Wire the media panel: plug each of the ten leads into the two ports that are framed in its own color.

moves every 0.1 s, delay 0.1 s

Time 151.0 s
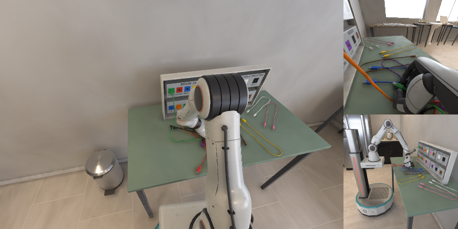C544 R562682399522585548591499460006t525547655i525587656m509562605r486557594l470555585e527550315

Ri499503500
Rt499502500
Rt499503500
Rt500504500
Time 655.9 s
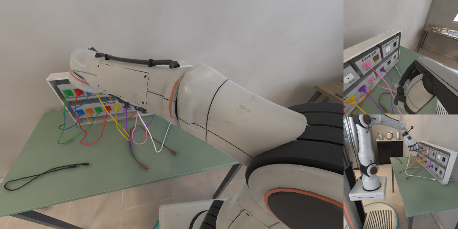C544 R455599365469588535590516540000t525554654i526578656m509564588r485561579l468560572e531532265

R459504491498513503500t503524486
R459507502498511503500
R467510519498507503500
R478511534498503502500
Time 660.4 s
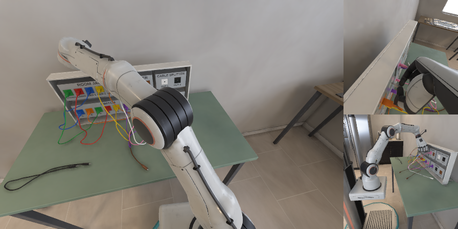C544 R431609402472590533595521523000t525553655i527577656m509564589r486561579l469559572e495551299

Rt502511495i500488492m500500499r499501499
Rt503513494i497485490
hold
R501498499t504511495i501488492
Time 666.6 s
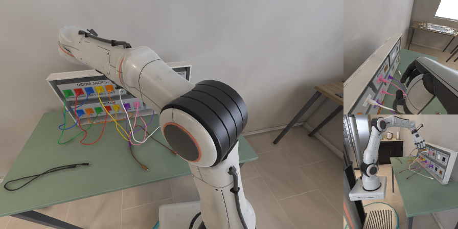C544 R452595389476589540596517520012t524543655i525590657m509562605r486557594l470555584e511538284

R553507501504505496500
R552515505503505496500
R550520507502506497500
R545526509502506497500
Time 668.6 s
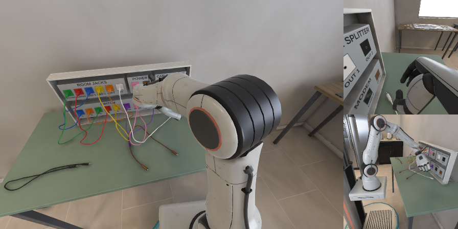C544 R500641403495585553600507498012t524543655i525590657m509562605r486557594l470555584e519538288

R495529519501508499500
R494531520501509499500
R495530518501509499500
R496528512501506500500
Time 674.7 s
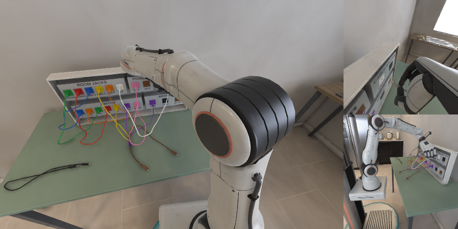C544 R492608406490591540597500523000t524553655i528577657m509564589r485561579l469559572e522535282

R499504516497501499500
R498503517
R498500514t504515493i501485491
R500498507t504518491i502483489
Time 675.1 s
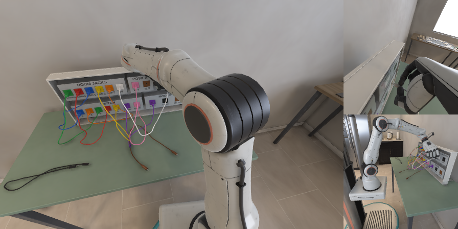C544 R491610412492592537597500523000t524553655i528577657m509564589r485561579l469559572e519538288

Rt504515493i501485491
Rt503512494i503488493
hold
hold
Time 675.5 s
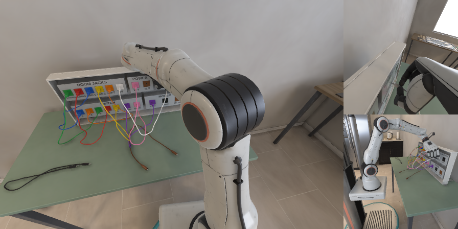C544 R491610414491592538597500523000t526553655i527577657m509564589r485561579l469559572e518538290

hold
R500498500
R500498501
R500498502
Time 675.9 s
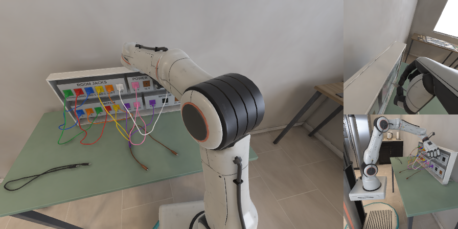C544 R490609414491592538597500523000t526553655i528577657m509564589r485561579l469559572e518538290

R500499502
R500499502
R501499502
Rt502514493i501487491
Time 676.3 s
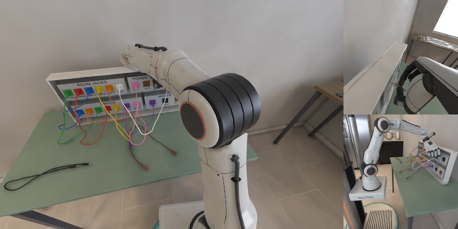C544 R490609415492592538597500522000t526553655i528577657m509564589r485561579l469559572e518539291

Rt503516492i502484490
Rt503512494i501488492
Ri503489493
Rt502513494
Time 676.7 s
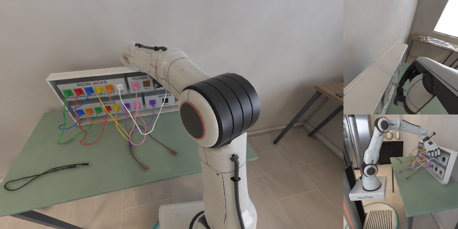C544 R490609415491592538597500523000t526553655i527577656m509564589r485561579l469559572e518539291

hold
hold
R500497501
R500494502
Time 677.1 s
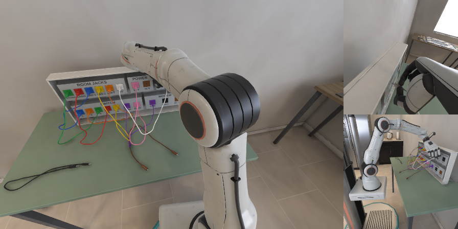C544 R490609416491592538597500523000t526553655i528577657m509564589r485561579l469559572e518539291

R501492503t502514493i501486491
R501492504t504517491i502483489
R502495504t505520489i504481487
R503498504t505522487i505479486
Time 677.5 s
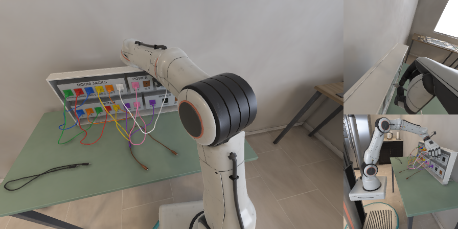C544 R490608417492593537597500523000t524553655i526578657m509564589r485561579l469559572e517540293

R501498504t506525486i506476484
R500499504t506527484i506475482
R499497504
R499496505
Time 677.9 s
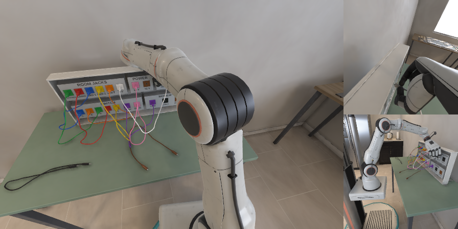C544 R489608418492592537597500523000t524554655i526578657m509564589r485561579l469559572e517540293

R500495506
R501495505
R502497504
hold
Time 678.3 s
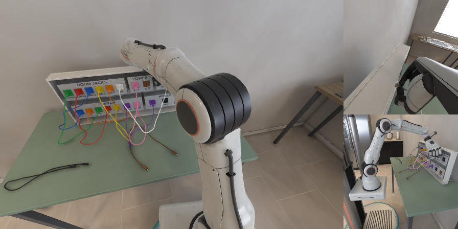C544 R489608419492593537597500523000t524554655i526578657m509564589r485561579l469559572e516540294

R501498503
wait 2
R501499501
R501500499t505520489i505480487
R501500498t501507497i501493496
Rt500499500i500501500l500500501
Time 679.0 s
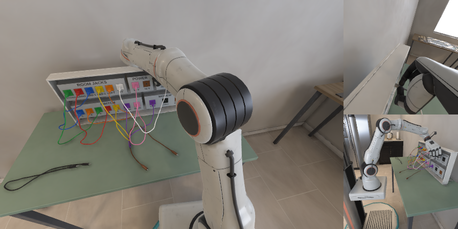C544 R489608418491592538597500523000t524553655i526578657m509564589r485561579l469559572e516540293

Rl500500501
Rt500498500i500502500l501500500
R501501499t500497500i500503500l501500500
Rt500494500i499507500m500499503r500499502l501499501
Rt500492500i499509500m500499508l500500504
Rt500495500i499506500m500499508r501497508l500499505
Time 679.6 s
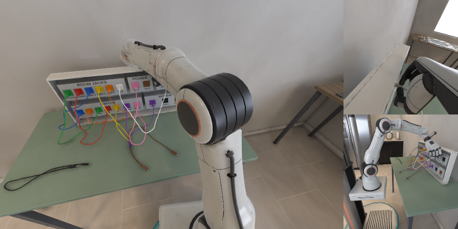C544 R489608418491592538597500523004t524548655i525584657m509563590r485560580l469559573e516540293

Rt500499500i500502500m500500509r500498505l502496506
R502497498t500500499i500501500m500500508r501496506l502497507
R503491491t500498500i500502500m500500503r500499507l501500504
R505484483m500500503l500501504
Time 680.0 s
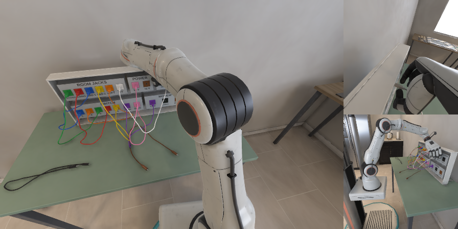C544 R489608418492592538597500523009t524545654i525589657m509563602r486556588l470555581e517539292

R509481471500499501500m500500503r500501505l500500503
R513484463499496501500m500500503l500499502
R517491467499490502500m500499502r500500501l501499501
R518498476499484503500
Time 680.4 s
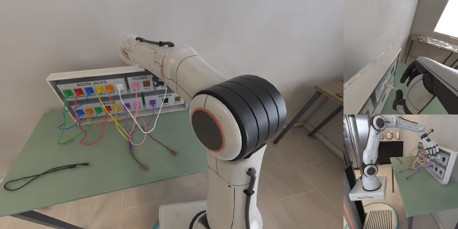C544 R493601405488592537596501527012t524543655i525590657m509563604r486557594l469556584e526534278

R519501482498482504500
R518501485498482504500
R518502487498481503500
R517504489498481502500
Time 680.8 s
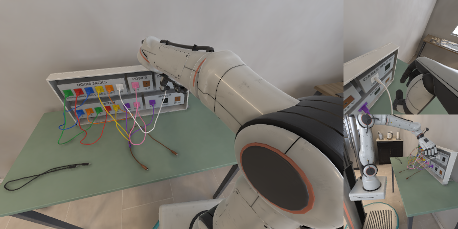C544 R500602398474592530585507552012t524543655i525590657m509562605r486557594l470555584e535532262

R516505491499481502500
R514507493499482502500
R514508495499482501500
R514509496500481501500
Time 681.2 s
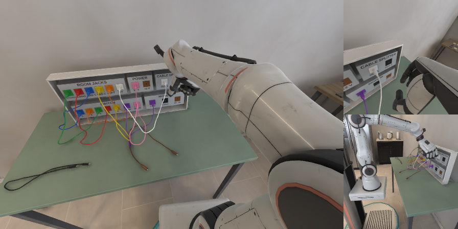C544 R506605394465592519566510574012t524543655i525590657m509562605r486557594l470555584e537532254

R513508497500481501500
R513508497500482501500
R513509497499482501500
R512509497499481501500
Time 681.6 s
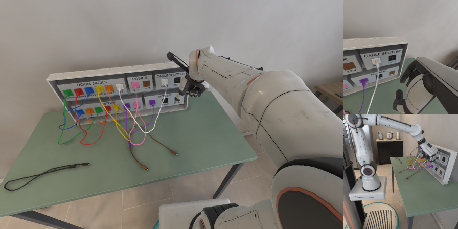C544 R511609392460591508542511590012t524543655i525590657m509562605r486557594l470555584e536532253

R511509496500481501500
R510509495501481501500
R508510494501481502500
R507510493501481502500
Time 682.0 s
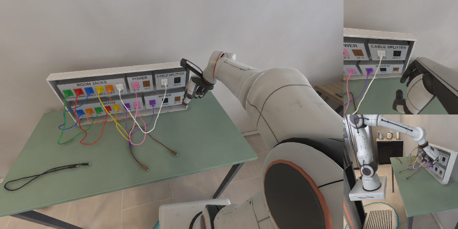C544 R515613390459591496515511598012t524543655i525590657m509562605r486557594l470555584e535532258

R505510492501481501500
R503511491501481501500
R502511490500481502500
R501511489501481502500
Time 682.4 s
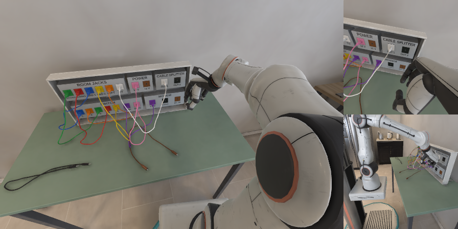C544 R517618386460590485486510598012t524543655i525590657m509562605r486557594l470555584e536532265

R501511489501481502500
R501511489501481502500
R501511489500481502500
R501512489500481502500
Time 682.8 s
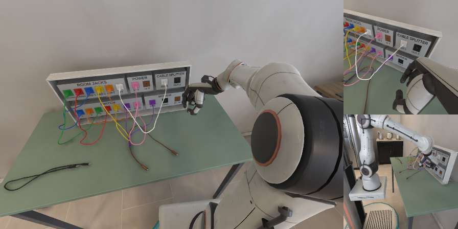C544 R518623380463590476458507591012t524543655i525590657m509562605r486557594l470555584e538533273

R501512489500481502500
R501511489500481502500
R501511489500481502500
R500511489499481502500
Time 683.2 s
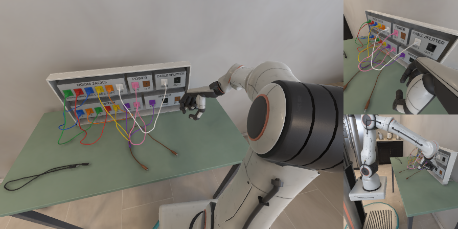C544 R518628375470589467434505575012t524543655i525590657m509562605r486557594l470555584e541534282

R499512489499481501500
R498511489499481501500
R496511489499481502500
R494511489499481502500
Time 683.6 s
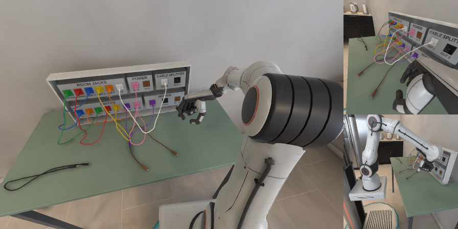C544 R518633370479589459415504553012t524543655i525590657m509562605r486557594l470555584e542537291

R492511490499481501500
R490510491499481501500
R488510491498481501500
R487511490498481501500
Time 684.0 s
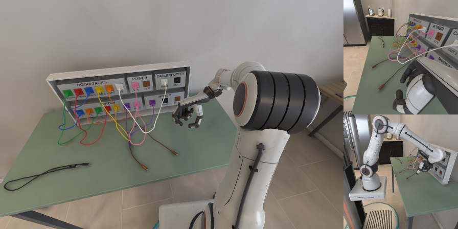C544 R515638366490588454404503526012t524543655i525590657m509562605r486557594l470555584e541540299

R487511490499481501500
R488510490499482501500
R488510490498482501500
R487511490498481501500
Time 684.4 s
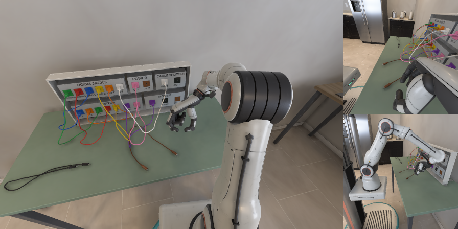C544 R510643361503587451400502498012t524543655i525590657m509562605r486557594l470555584e537544306

R487510490499481500500
R487510489499482500500
R488509490499483501500
R490509490499484501500
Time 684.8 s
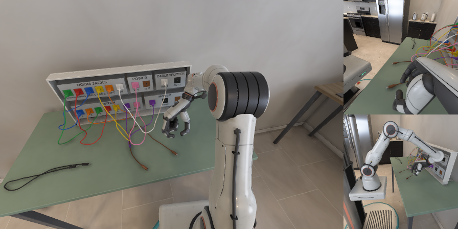C544 R505648357517587453405501469012t524543655i525590657m509562605r486557594l470555584e531547311

R491507491499487500500
R492506493499489500500
R494504495499491500500
R496504495499493500500
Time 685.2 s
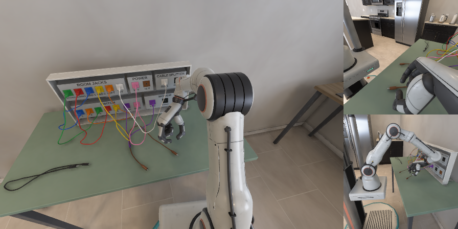C544 R502651354526586456413501451012t524543655i525590657m509562605r486557594l470555584e527549313

R498502496499496500500
hold
hold
R501506490500498501500
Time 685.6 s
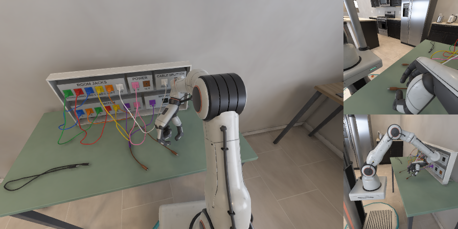C544 R501652353528585456416500446012t524543655i525590657m509562605r486557594l470555584e526550314

R502513481500495501500
R502520480501495500500
R501524486501497500500
R501523493
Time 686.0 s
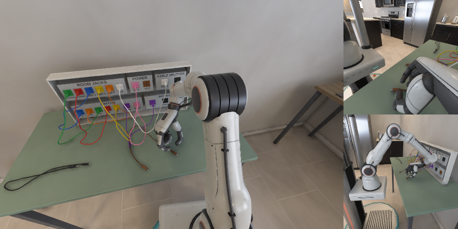C544 R501659347530586459419500441012t524543655i525590657m509562605r486557594l470555584e524549313

R501519498
R501509500
hold
R501501499i499501500
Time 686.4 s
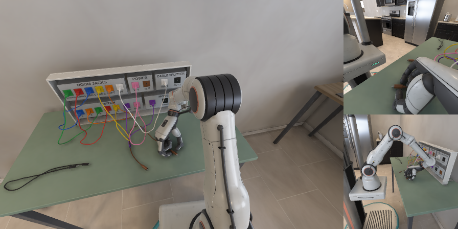C544 R501665346530586458419500441012t525543654i525590657m509562605r486557594l470555584e524551315

hold
Rt499503500i499497500
Rt499505500i500496500
hold
Ri500496500
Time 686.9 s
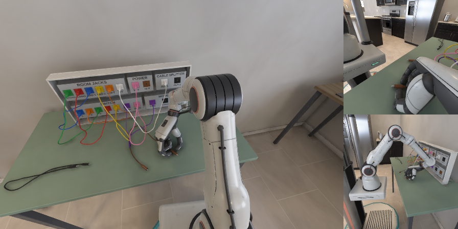C544 R501666346530586459419500441007t525546654i525587656m509561605r486557594l470555584e524551315

Ri500496501
Rt499502501i500496501
Rt499503500i500496500
Rt499503500i500495500
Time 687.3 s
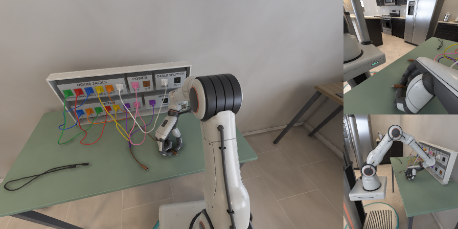C544 R501665346530586459419500441003t525548654i525583657m509561605r486557594l470555584e524551315

Rt499504500i500495500
Ri500495500
Rt500504498i501496497r500500499
Rt501514493i503487492m500500496r500501496l500501497
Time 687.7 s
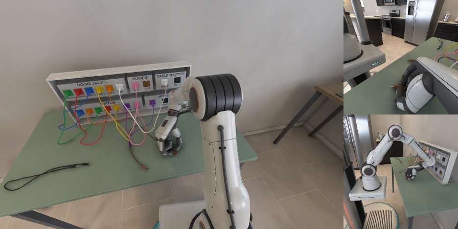C544 R501665346530586459419500441000t525550655i526580657m509561605r486557594l470555584e524551315

Rt503523487i505479486m500500495r500500496l501500496
Rt503525486i505478486r500500496l501501496
Rt503526486i505477486m500500495r500500496l501501496
Rr500500496
